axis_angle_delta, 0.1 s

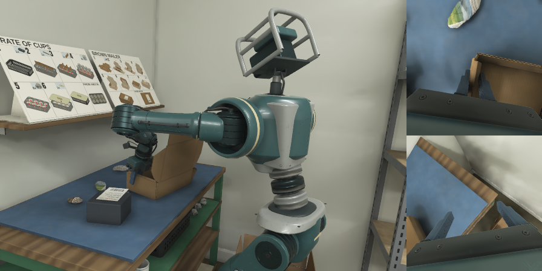R 502 -386 151, 52 1 -86, -27 -95 -17, 99. L 549 186 67, 33 4 -94, 11 -99 0, 20. Base. Camera -435 928 518, 63 -75 -19, -76 -65 6

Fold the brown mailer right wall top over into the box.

right position: 0.8 4.5 0.4; rotation: 0.80 0.14 0.59 10.4; gripper: 9.7
left position: -2.0 -0.3 -0.1; rotation: -0.05 0.02 -1.00 0.5; gripper: 1.8
base: 0.0 0.0 0.0
